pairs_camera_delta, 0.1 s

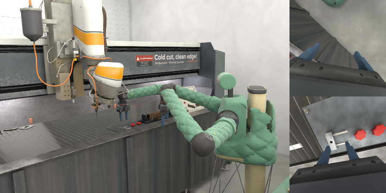R -181 197 2175, 4 99 16, 75 -13 64, 48. L 136 158 1685, -1 94 35, -30 33 -89, 110. Base. Camera 613, -3 -99 -15

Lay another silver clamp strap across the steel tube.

R: position x=-17 y=+23 z=-15 rotation rx=+0.0 ry=-1.7 rz=+0.1 | L: position x=+0 y=+0 z=+0 | base forward=+0 left=+0 turn_left=+0.0
